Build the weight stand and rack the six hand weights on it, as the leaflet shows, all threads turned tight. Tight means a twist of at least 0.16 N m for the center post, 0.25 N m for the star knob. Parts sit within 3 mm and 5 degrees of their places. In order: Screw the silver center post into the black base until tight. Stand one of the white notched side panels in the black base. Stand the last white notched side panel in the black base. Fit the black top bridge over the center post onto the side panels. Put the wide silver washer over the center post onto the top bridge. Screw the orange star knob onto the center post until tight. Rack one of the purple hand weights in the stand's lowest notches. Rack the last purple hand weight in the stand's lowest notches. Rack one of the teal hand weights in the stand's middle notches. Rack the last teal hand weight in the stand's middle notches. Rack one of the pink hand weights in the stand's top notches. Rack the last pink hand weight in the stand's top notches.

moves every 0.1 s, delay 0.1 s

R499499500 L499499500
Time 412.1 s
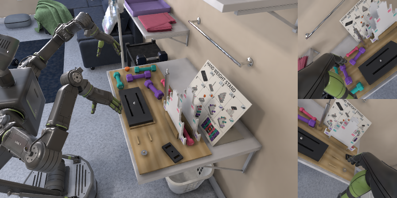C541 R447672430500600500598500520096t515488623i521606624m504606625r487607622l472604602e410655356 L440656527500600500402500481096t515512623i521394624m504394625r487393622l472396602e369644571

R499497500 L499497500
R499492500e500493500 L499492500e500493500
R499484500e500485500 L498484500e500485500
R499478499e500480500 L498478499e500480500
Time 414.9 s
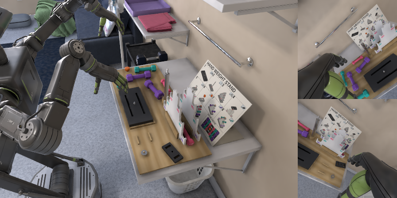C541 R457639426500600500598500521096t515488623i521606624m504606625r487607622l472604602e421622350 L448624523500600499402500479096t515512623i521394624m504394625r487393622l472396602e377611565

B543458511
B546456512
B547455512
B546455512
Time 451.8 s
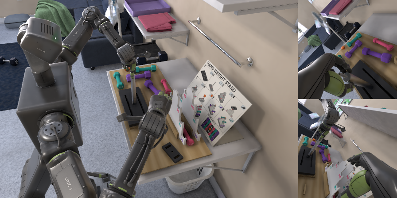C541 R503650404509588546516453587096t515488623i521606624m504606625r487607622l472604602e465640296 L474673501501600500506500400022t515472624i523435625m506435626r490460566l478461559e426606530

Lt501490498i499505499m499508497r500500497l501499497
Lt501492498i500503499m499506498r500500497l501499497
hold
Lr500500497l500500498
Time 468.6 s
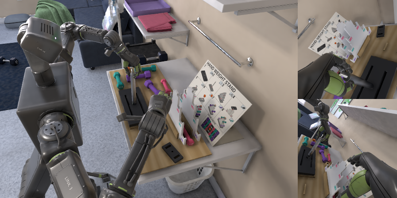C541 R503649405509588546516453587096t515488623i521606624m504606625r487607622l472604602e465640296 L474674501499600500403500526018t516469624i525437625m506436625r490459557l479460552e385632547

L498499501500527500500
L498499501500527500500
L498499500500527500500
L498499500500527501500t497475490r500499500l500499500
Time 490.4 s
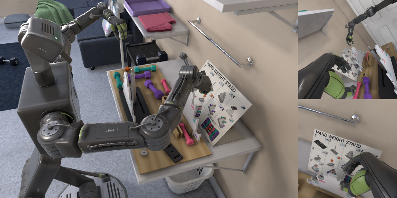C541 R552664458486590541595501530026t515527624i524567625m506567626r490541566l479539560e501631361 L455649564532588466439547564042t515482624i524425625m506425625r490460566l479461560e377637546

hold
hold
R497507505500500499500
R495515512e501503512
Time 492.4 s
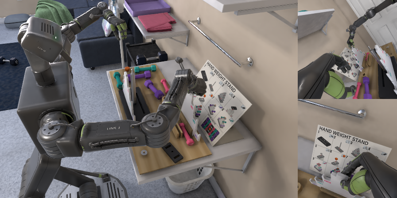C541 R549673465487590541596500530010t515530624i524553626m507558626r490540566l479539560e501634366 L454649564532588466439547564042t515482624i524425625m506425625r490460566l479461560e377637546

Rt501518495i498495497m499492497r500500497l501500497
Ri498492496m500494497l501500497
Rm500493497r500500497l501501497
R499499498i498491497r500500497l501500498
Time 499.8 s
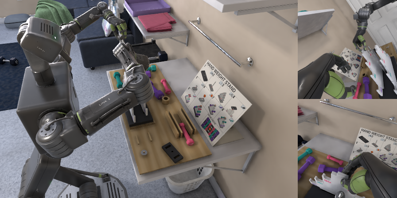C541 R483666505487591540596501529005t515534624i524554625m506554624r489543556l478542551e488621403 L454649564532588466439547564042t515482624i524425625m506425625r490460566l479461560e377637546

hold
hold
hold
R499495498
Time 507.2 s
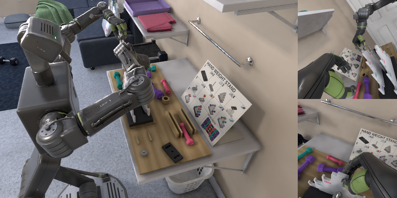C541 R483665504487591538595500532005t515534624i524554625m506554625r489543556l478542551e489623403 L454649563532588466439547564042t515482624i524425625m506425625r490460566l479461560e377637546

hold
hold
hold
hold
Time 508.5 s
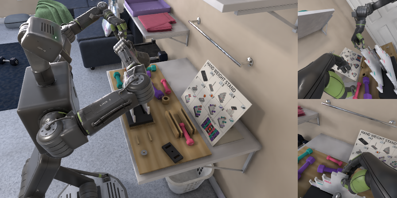C541 R483662504487591538595501532005t515534624i524554625m506555625r489543556l478542551e488621402 L454649564532588466439547564042t515482624i524425625m506425625r490460566l479461560e377637546

hold
R499498498
R499499497
R499499497500501500500
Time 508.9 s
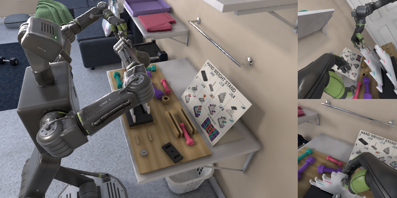C541 R484662504486591538595501532005t515534624i524554625m506555625r489543556l478542551e488621402 L455649564532588466439547564042t515482624i524425625m506425625r490460566l479461560e377637546

R499499497
R499499497
R499499496500501500500
R499499496
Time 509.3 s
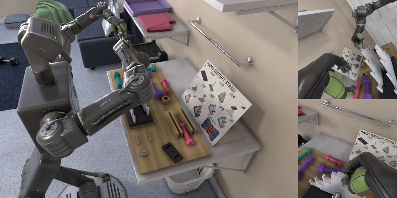C541 R483662504487592538595501531005t515534624i524554625m506555625r489543556l478542551e488621402 L454649564532588466439547564042t515482624i524425625m506425625r490460566l479461560e377637546

R498499496500501500500
R498500496500502500500
R499500496t503514496i498494498m499492496
R499499497
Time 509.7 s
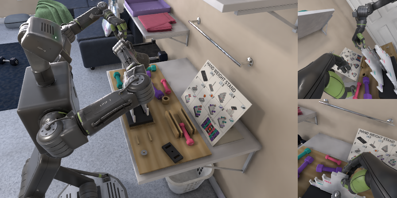C541 R483663503488592538596501529005t515534624i524555625m506555625r489543556l478542551e489621402 L455649564532588466439547564042t515482624i524425625m506425625r490460566l479461560e377637546

R499499497
R499500498
R499502499
R498502499
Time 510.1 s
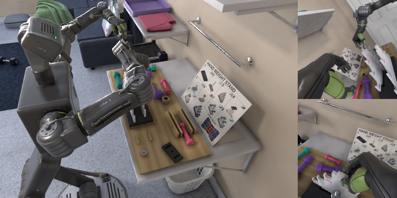C541 R483664502488592538596501529005t516534624i524555626m505554625r489543556l478542551e489622402 L454649564532588466439547564042t515482624i524425625m506425625r490460566l479461560e377637546

R498503500
R499503501
R499503503t501514495i499493497m501494497
R499502504
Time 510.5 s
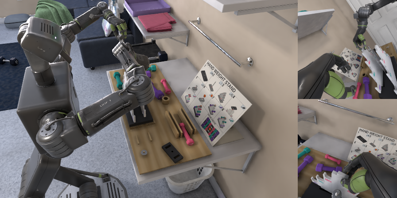C541 R483665503488592538596501529005t516534624i524555626m505554625r489543556l478542551e489623402 L454649563532588466439547564042t515482624i524425625m506425625r490460566l479461560e377637546

R498501505
R498501503m499493496
R499503501
R499504498
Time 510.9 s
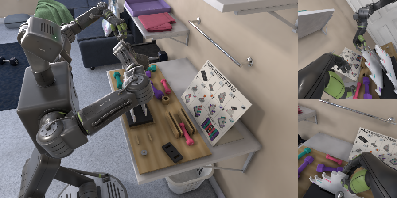C541 R483666505488592538596501529005t516534624i524554625m506554625r489543556l478542551e488623404 L454649564532588466439547564042t515482624i524425625m506425625r490460566l479461560e377637546

R499497497
R500497498
hold
hold
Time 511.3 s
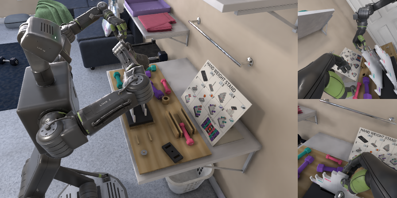C541 R483666505488592538596501529005t516534624i524554625m505554624r489543556l478542551e488623404 L454649564532588466439547564042t515482624i524425625m506425625r490460566l479461560e377637546

hold
hold
R499495498
R499492498
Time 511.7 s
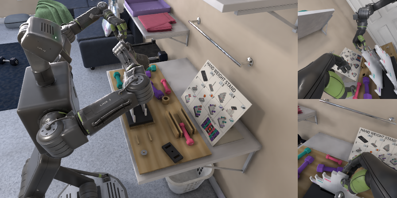C541 R483666505488592538596501529005t516534624i524554625m505554624r489543556l478542551e488623404 L454649564532588466439547564042t515482624i524425625m506425625r490460566l479461560e377637546

R500491498
R499491498
R499490498
R499490498
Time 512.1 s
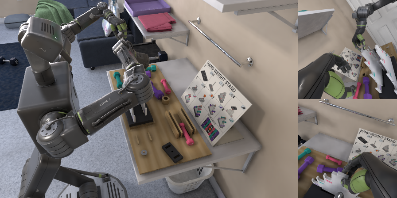C541 R483663505488592538596501529005t516534624i524555625m505554624r489543556l478542551e488622404 L455649564532588466439547564042t515482624i524425625m506425625r490460566l479461560e377637546

hold
Rt500514495i498494498
hold
hold
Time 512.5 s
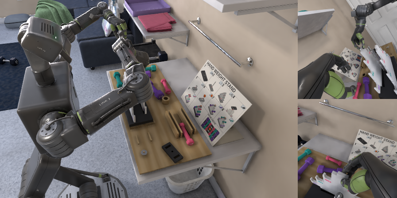C541 R483661505488592538596501529005t515534624i524555625m505554624r489543556l478542551e487621404 L454649564532588466439547564042t515482624i524425625m506425625r490460566l479461560e377637546

R499498498
hold
R499499497
R499499497500499500500
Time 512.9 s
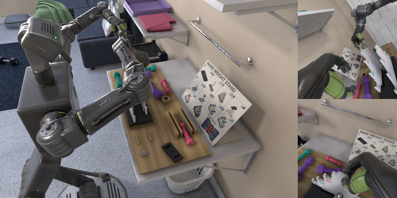C541 R483662505488592538596501529005t515534624i524555625m505554624r489543556l478542551e487621404 L455649564532588466439547564042t515482624i524425625m506425625r490460566l479461560e377637546

R499499497
R498499496499499500500
R498499495
R498499496500499499500
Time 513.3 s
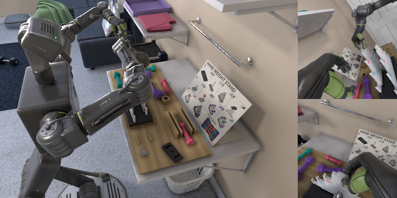C541 R483662504487592537595501530005t515534624i524555625m505554624r489543556l478542551e488622404 L455649564532588466439547564042t515482624i524425625m506425625r490460566l479461560e377637546

R499499496500498499500
R499499496
R499499496499499500500
hold
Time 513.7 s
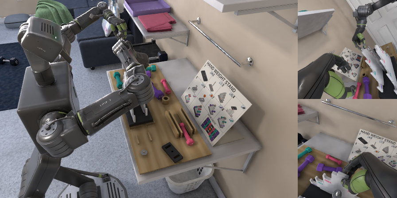C541 R482663503487592537595500532005t515534624i524555625m505554624r489543556l478542551e488622403 L454649564532588466439547564042t515482624i524425625m506425625r490460566l479461560e377637546

R499498497
R499499497
hold
hold
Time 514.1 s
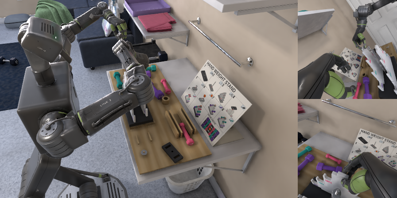C541 R482664503487593536595501532005t515534624i524555625m505554624r489543556l478542551e489622402 L454649564532588466439547564042t515482624i524425625m506425625r490460566l479461560e377637546

hold
hold
R499497499
R500497499
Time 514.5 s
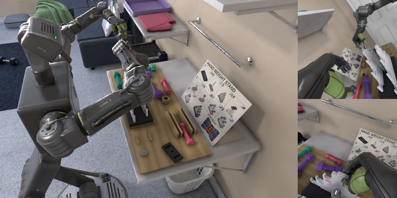C541 R482664503487593536595501532005t515534624i524555625m505554624r489543556l478542551e489622402 L455649564532588466439547564042t515482624i524425625m506425625r490460566l479461560e377637546

hold
R500498498
hold
hold
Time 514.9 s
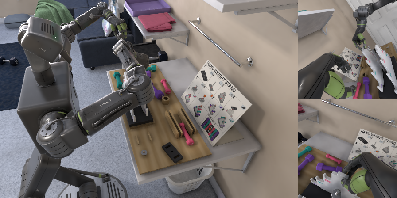C541 R483664503487593536595501532005t515534624i524555625m505554624r489543556l478542551e489622403 L454649564532588466439547564042t515482624i524425625m506425625r490460566l479461560e377637546

R499498497
R499499497
hold
hold
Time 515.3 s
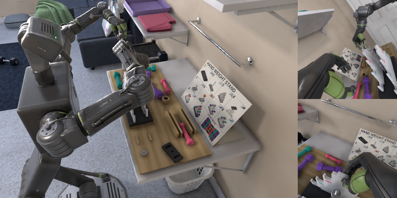C541 R483664503487593536595501532005t515534624i524555625m505554624r489543556l478542551e489622402 L454649564532588466439547564042t515482624i524425625m506425625r490460566l479461560e377637546

R499498498
R499499498
hold
hold
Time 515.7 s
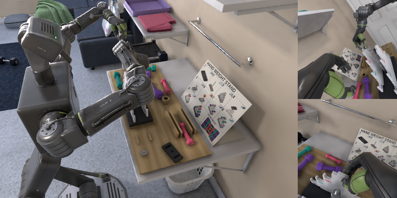C541 R483664503487593536595501532005t515534624i524555625m505554624r489543556l478542551e489623402 L454649564532588466439547564042t515482624i524425625m506425625r490460566l479461560e377637546

R500498497
R500499497
hold
hold
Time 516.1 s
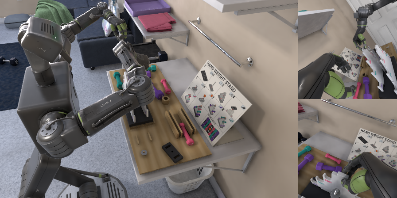C541 R483665502487593536595501532005t515534624i524555625m505554624r489543556l478542551e489623402 L454649564532588466439547564042t515482624i524425625m506425625r490460566l479461560e377637546

R499498498
R499499498
hold
hold
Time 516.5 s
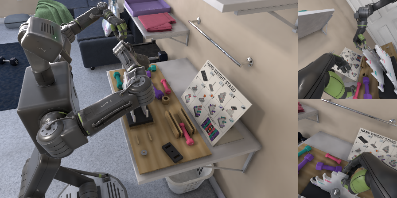C541 R483665502487593536595501532005t515534624i524555625m505554624r489543556l478542551e489623402 L454649564532588466439547564042t515482624i524425625m506425625r490460566l479461560e377637546

hold
R499498499
R499498501500499500500
R498499503
R497499504
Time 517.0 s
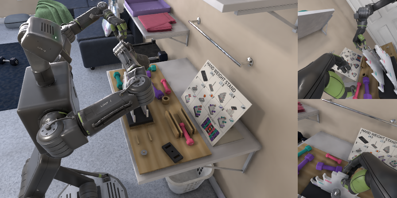C541 R483665503487593535594501533005t515534624i524555625m505554624r489543556l478542551e489623402 L454649564532588466439547564042t515482624i524425625m506425625r490460566l479461560e377637546

R498499504
R499499503
R499500503
R499500503t499514496i499493498
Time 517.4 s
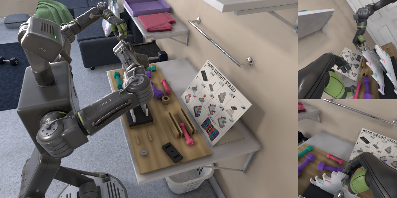C541 R482666506487593535594501533005t515534624i524555625m505554624r489543556l478542551e488624405 L454649564532588466439547564042t515482624i524425625m506425625r490460566l479461560e377637546

R500500502
R500501500e497499504
R499502498e498499503
R499501496
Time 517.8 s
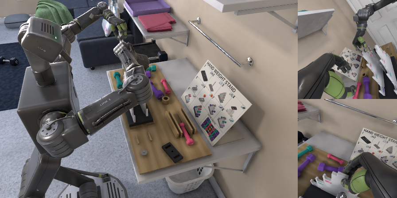C541 R483667507487593535594501533005t514534624i524554626m505554624r489543556l478542551e487624406 L455649564532588466439547564042t515482624i524425625m506425625r490460566l479461560e377637546

R500501494
R500501493
R500501494
R500501494
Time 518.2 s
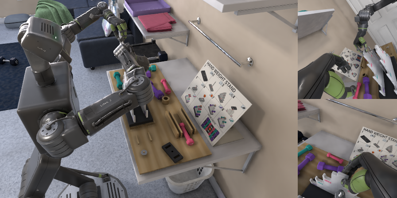C541 R483669505487593536594501533005t514534624i524554626m505554624r489543556l478542551e488625405 L455649564532588466439547564042t515482624i524425625m506425625r490460566l479461560e377637546

R500502494
R500502494
R500502495t500515495m500494497
R500502495
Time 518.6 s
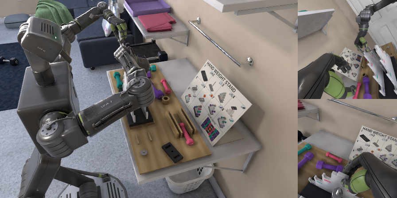C541 R483670503487593536594501533005t514534624i524554626m505554624r489543556l478542551e489625403 L454649564532588466439547564042t515482624i524425625m506425625r490460566l479461560e377637546

R500501495
R499500497
hold
hold
Rt500509497i499496498m500496498
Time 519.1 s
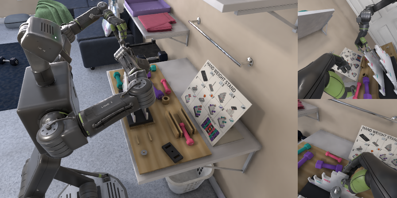C541 R483671502487592536594501533005t515534624i524554626m505554625r489543556l478542551e490626402 L454649564532588466439547564042t515482624i524425625m506425625r490460566l479461560e377637546

Rt500502500i500499500m500499500
Rt500498500i500502500m500502500
R499498499t500496500i500504500m500504500
Rt500496500i500505500m500505500
R500496497t500497500
R502489488t500499500i500505500m500503500r500499501l500499501
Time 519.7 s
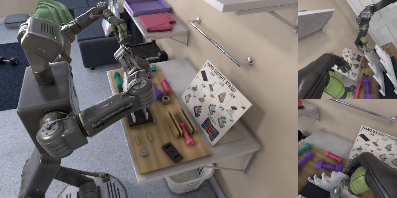C541 R483671502487593535594501533013t515530625i524558626m505558625r489543556l478542551e490626402 L455649564532588466439547564042t515482624i524425625m506425625r490460566l479461560e377637546

R505482478t500496500i500507500m500506500r500499502
R508483472500499500500t500485500i500518500m500518501r500498506l501498504e509489476
R510489469499499500500t500476500i499525500m500525501r500500504l501499503
R513504466497498499500i499521499m501522500r500499503l501498505
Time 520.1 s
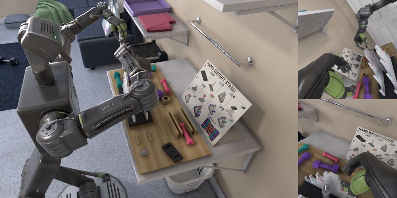C541 R486665495487593535594501534027t515525625i524568626m505566625r490542558l478541552e493623394 L454649564532588466439547564042t515482624i524425625m506425625r490460566l479461560e377637546

R517518464496497498500t500489499r501498504l500500503
R519526461495496498500l500500503
R519528459494496498500t500499500i500501500r500499503e509510467
R519529458494496498500r500500502l500500502e507509466
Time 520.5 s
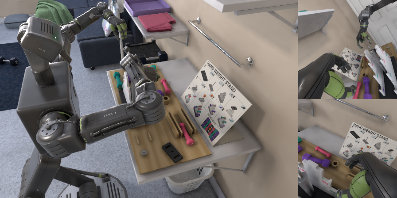C541 R492670481488594531593500537067t515506624i523588625m506588625r490540563l478540557e498626380 L454649564532588466439547564042t515482624i524425625m506425625r490460566l479461560e377637546

R519529458494496498500r500501502l501499502e505510467
R519528458494497497500
R519528458494497497500
R519528458495496497500
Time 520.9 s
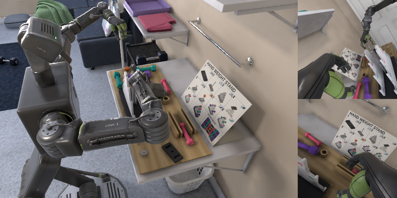C541 R502685461490597521591500542069t515505624i523588625m506588625r490540566l479539559e501630364 L454649564532588466439547564042t515482624i524425625m506425625r490460566l479461560e377637546

R520529458495496497500e498512465
R520529458494496497500e496509469
R519528459494496497500e495509471
R518529459495496497500e493511470 Le502500500
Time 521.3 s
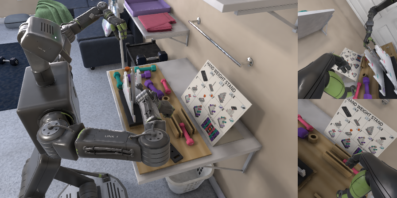C541 R512698442494599512588500548069t515505624i523588625m506588625r491540566l479539560e500635348 L455649564532588466439547564042t515482624i524425625m506425625r490460566l479461560e377637546

R519528459495497497500e492511471
R517527461495497497500e492510476
R516520467496497497500
R512517474497498498500
